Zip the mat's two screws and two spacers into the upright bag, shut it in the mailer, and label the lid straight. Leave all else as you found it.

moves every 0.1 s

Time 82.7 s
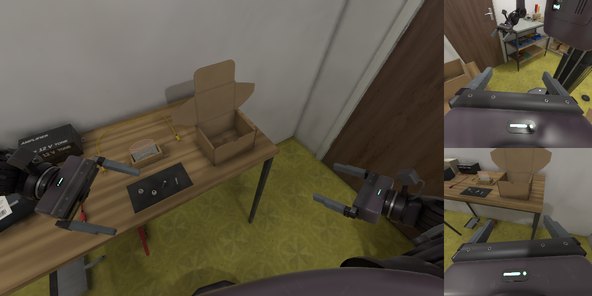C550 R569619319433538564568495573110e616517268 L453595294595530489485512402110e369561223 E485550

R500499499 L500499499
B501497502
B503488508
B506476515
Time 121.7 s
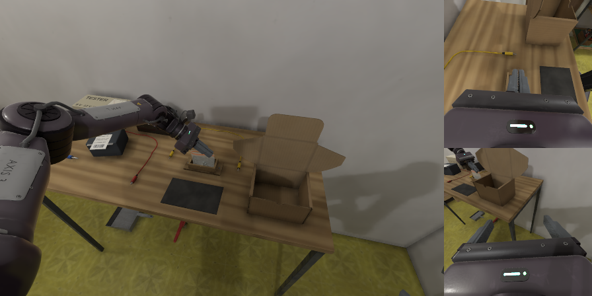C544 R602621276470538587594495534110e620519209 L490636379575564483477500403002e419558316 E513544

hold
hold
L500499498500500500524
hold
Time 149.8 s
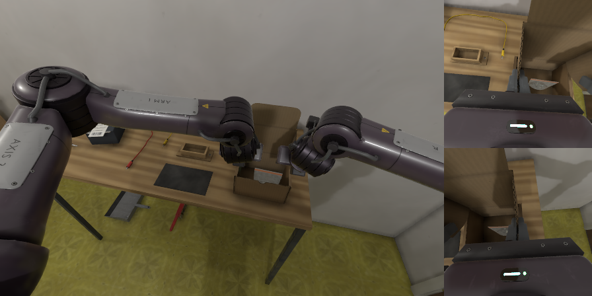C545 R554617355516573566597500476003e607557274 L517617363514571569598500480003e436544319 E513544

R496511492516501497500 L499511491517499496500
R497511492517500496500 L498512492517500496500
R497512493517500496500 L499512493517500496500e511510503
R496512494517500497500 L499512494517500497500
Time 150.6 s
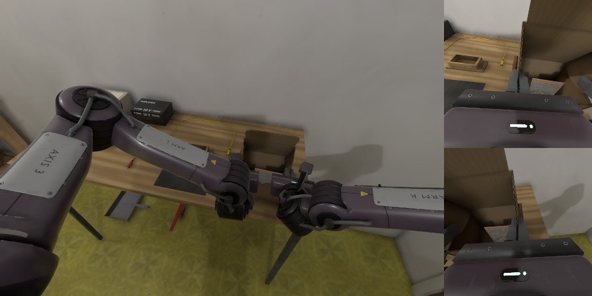C544 R552625351522540589597501475003e608554273 L516625359519538591598498480002e442553320 E513544

hold
hold
R498497496
R495492484
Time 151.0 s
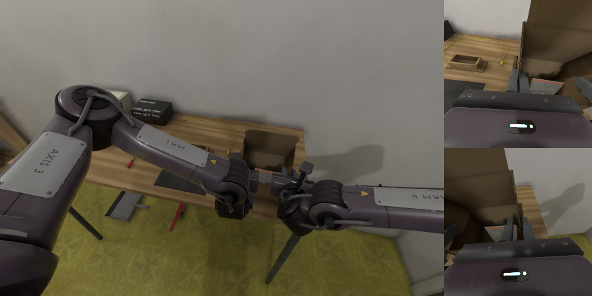C544 R552625350522541589597502475019e609554273 L516625360519538591598498480002e442553320 E513544

R495487474500499499500
R503482475498494498500
R510481481497490498500
R515482488496488497500e510443474
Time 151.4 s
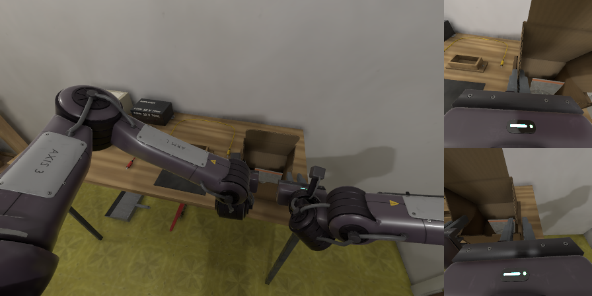C544 R552619341517542589598500481019e614546266 L516625360519538591598498481002e442553320 E513544

R518484493495487497500e514456464
R520483494494486497500e522479451
R521481494494484496500e529501438
R520481495495483496500e525514439
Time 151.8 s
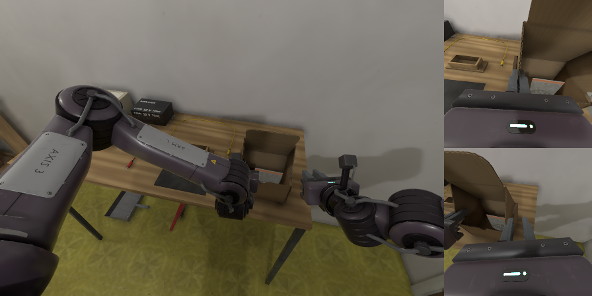C544 R562611338499550587600493505019e624536244 L516625360519538591598498481002e442553320 E513544

R516482498495483496540e517516450
R511481503494483496540e509512467
R506481508494483496540e503504485
R502481514494483496540e499497502
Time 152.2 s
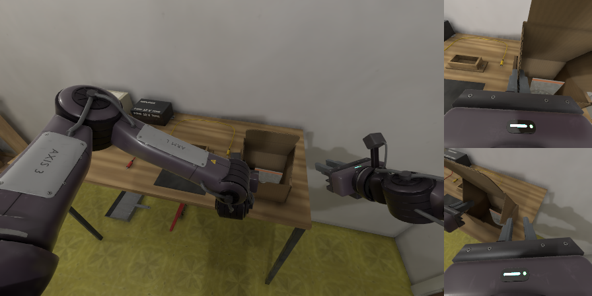C544 R567604339482556581595490528022e628541228 L516625360519538591598498481002e441553321 E513544

R498481519494483496540e497495515
R494481521494483496500e494492525
R491481523494483497500e490486532
R491481524494483497500
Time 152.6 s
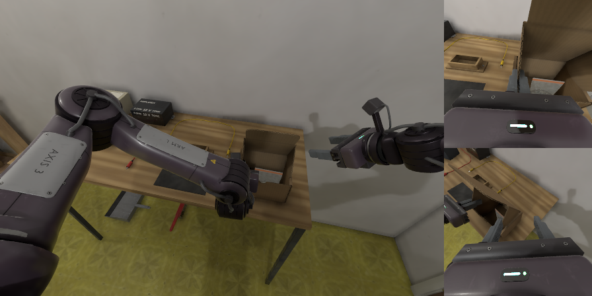C544 R567596348466564569584488553068e626537237 L516625360518538591598499481002e441553321 E513544

R491481523494484496500
R491481523494484496500
R492480523494483496500
R494486515496488497500
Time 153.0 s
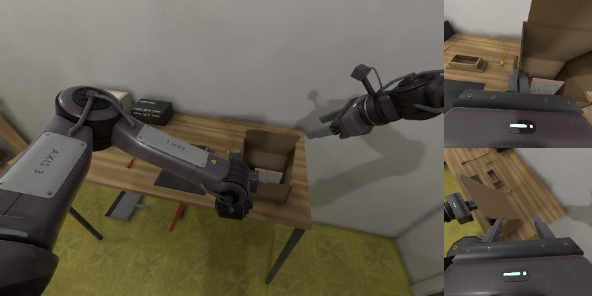C544 R563587360453573549565490576069e618528251 L516625360519538591598499481002e441553320 E513544

R497493505
R499498499
hold
hold
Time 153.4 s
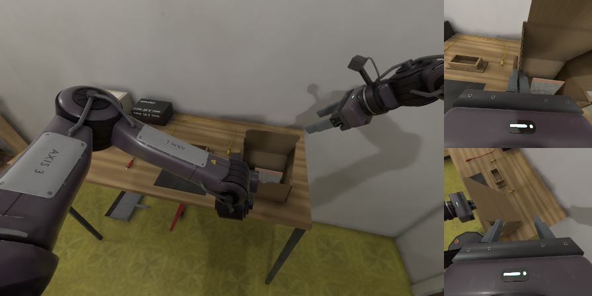C544 R563585361452574547562491578069e616527254 L516625360519538591598499481002e441553320 E513544

hold
hold
R498498500 L498498498
hold
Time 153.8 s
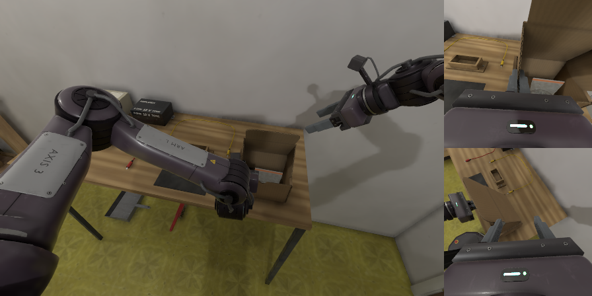C544 R563585361452574547562491578069e616527254 L516625359519538591598499481002e441553320 E513544

L499498498
hold
hold
R493500501498493499500
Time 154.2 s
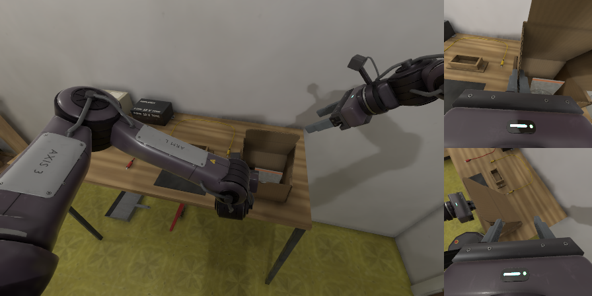C544 R562585361452575546561491579069e616527254 L516625359519538591598499481002e441553320 E513544

R487500504496486497500
R484500506495484496500
R483500506495484496500 L498499499
R478500505495485497500
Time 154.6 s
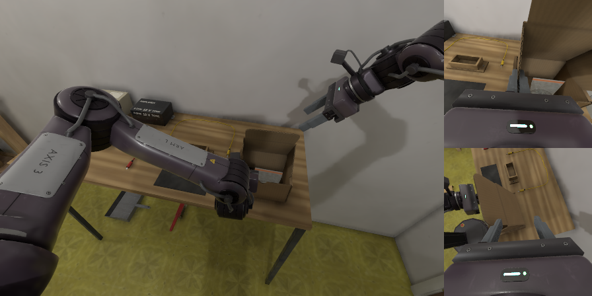C545 R557585364447580530542494591069e607523264 L516625359518538591598498481002e441553320 E513544

R471501504495486497500
R464501504496488497500
R461502503498491498500
R463503498498493499500
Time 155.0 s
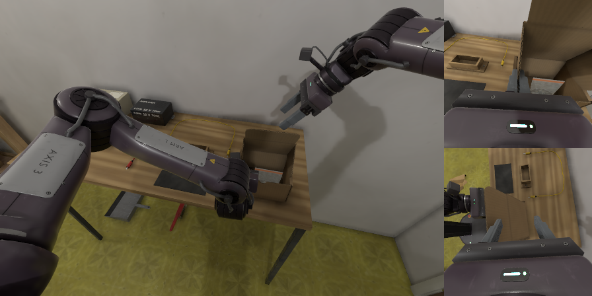C545 R542586366446583515524499597069e593521275 L516625359518538591598498481002e441553320 E513544

R470505493498495499500
R482509487
R491513482
R497517482
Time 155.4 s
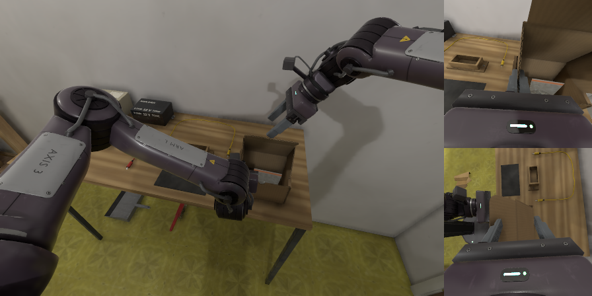C545 R533590362446584511520500598069e593521276 L516625359519538591598498480002e441553320 E513544

R498520485
R498523489
R498525493
R500526498
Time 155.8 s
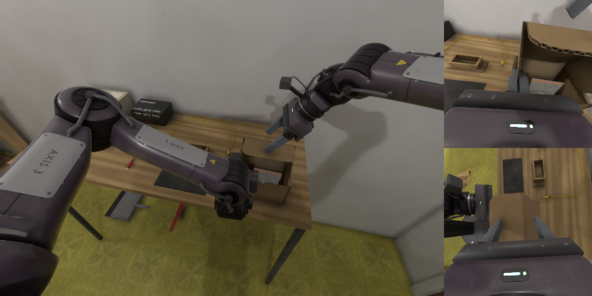C544 R532601357446583510520501598070e596525275 L516625359519538591598498481002e441553320 E513544

R501525502501500499495 L500498498500500500514
R502522505
R501518506500500500495
R501516506500500500500
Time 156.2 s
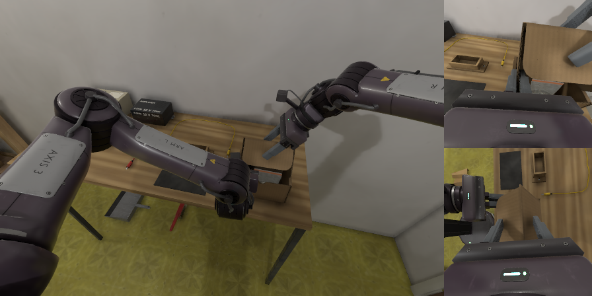C545 R533609359446584510520501598065e595530278 L516625359518538591598499481006e441553320 E513544

R502512506501500500495 L500499498
R501507504
R501503502501500499495 L500499497
L499496488
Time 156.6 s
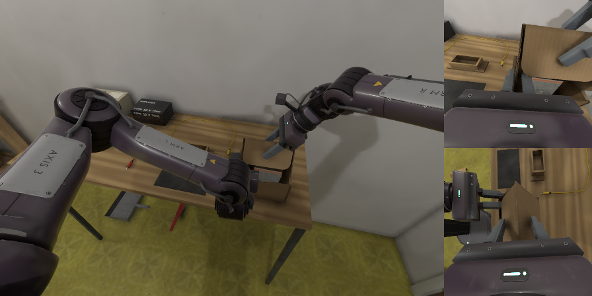C545 R533612361446584511519500598055e594532280 L516624359519538591598498481016e441554320 E513544

R500501499500500500497 L498492477500499500500
R500504496503500499495 L491490477499496498516e471569488
R499510491510500498500 L477490486496493496500e458566477
R498516488514501497497 L464491496494490494500e452545472
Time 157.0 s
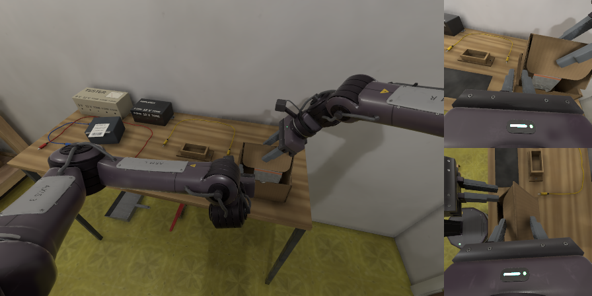C544 R533614359448583519519489598049e598532277 L509621352513542590599494488016e428580314 E513544

R498518487516501496500 L458492504493489492500e453523473
R498519488513500497500 L455494510493488491500e456512474
R498519490508500498500 L453496512493488490500e460501477
R498515491500500499525 L452498514494489488500e459477483
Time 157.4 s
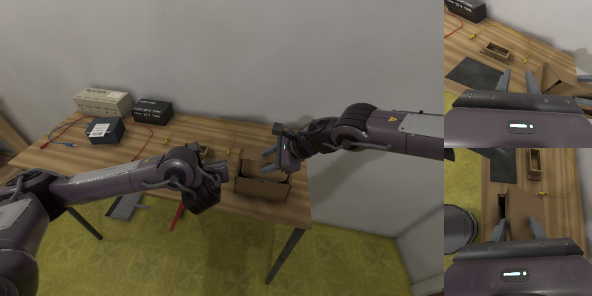C544 R532621355451580533519472594049e605534273 L489619357504550586597479507032e408587302 E513544

R499506490490500502500 L452500515496490487500e455450488
R498501488485500503500 L452501515498490487500e454443483
R498503488485500503500 L455502513500492488500e459453472
R498506489487500503500 L458503512501493488500e466469468
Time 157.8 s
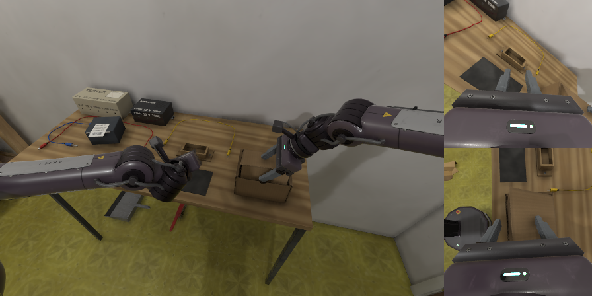C545 R531622351448583520520489597074e603535274 L471620362502552585591464520032e389566293 E513544

R499511490490500502500 L456504513502492487500
R500513493494500501500 L453504515502492487500
R500512495497500500500 L451504516502492486500
R501510496 L452504516502492486500
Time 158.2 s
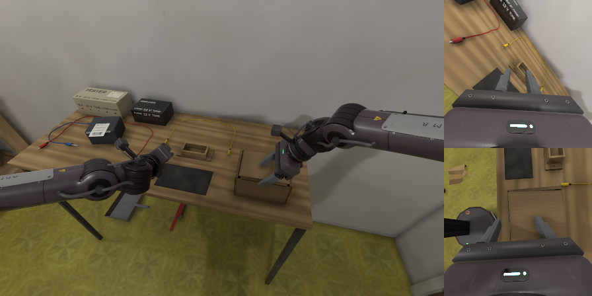C544 R531628348447584511520499598074e602537277 L448623370502549587577443530032e378560277 E513544

R501508497 L452505515502492486500
R501507498 L453504515502492486500
R501505499 L453504515502491487500
R501500499 L452504515501491487500
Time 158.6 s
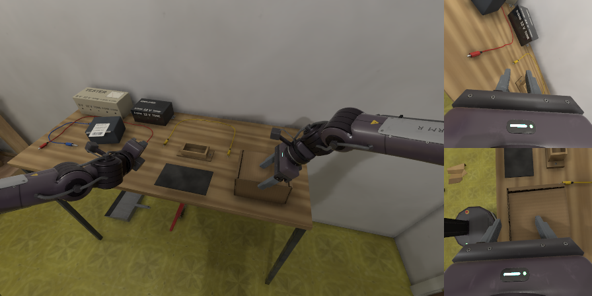C544 R531630349447584512520499598074e602539278 L426625378501547588559428537032e374558268 E513544

R501491499 L452505515501492486500
R503481500500501501495 L452505516502492486500
R512479507502506505500 L452504515502492487500
R521484513503511508495 L452504514501491487500
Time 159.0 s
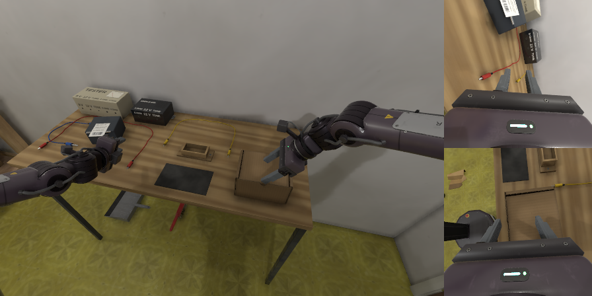C544 R535623351444581516526499597072e605537274 L405628385499545589537417542032e374557264 E513544

R527490517504514510500e519511485 L453503515501491486500
R527492518505514510495e518512485 L454505516502492486500
R527494518505514510500e516514486 L454507518502492487500
R527493518505514510495 L454507520501492488500
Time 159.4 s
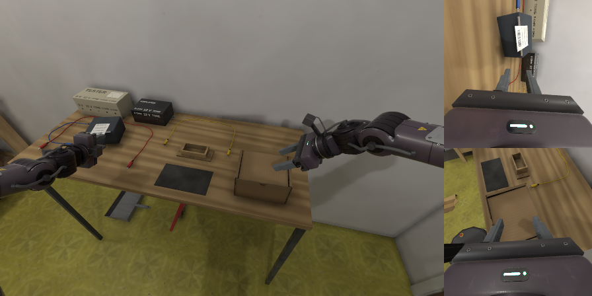C544 R544621358438572532544498590064e613542267 L386630392497543590516411543032e374558267 E513544

R527493518505514510500 L455507522501492488500
R526493516504513510495 L459507521501493489500
R517496509502508506500 L476504512501496493500
R506498502501503502495 L493500503
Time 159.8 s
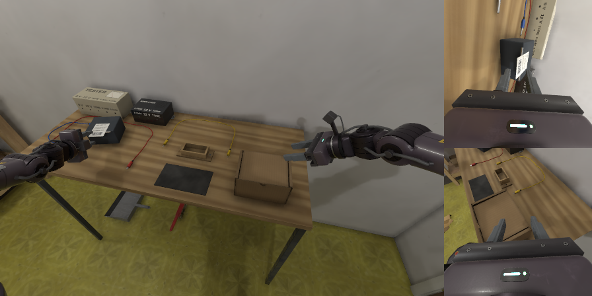C545 R554618365436562546559500581049e618547261 L369633401496543590497410543032e377562273 E513544

hold
R500499498501500500495
hold
R501500499500500500495
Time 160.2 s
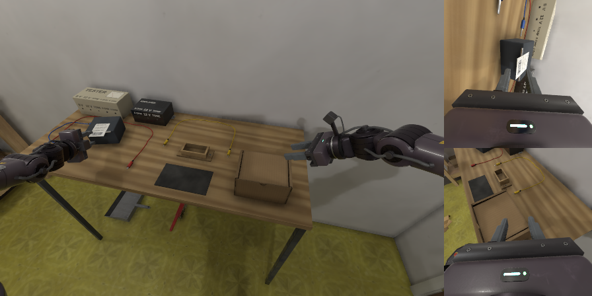C544 R554618365436561547559500580039e618548261 L369633401496543590498410542032e377562274 E513544

hold
R501499498500500500495 L502498499
L503498499
R502499498500500500495
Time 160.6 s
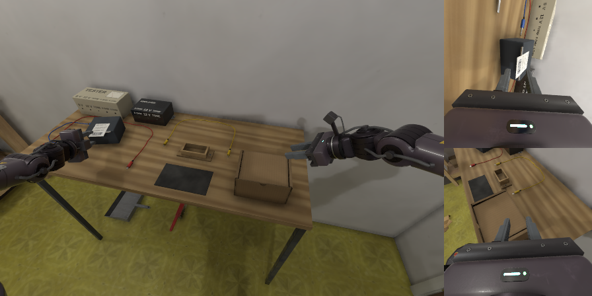C544 R555618365437561547559500580029e618548261 L370633401496543590498410542032e377562274 E513544

R502499499
R501499499500500500495
hold
R500499499500500500495 L501499499
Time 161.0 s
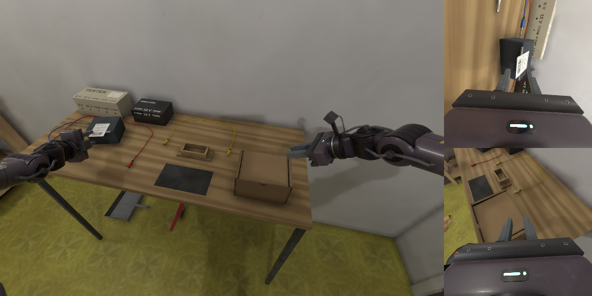C544 R555618365437561547559500580019e618548261 L370633401496543590498410543032e377562274 E513544

hold
R501499499500500500495
hold
R501499498500500500496
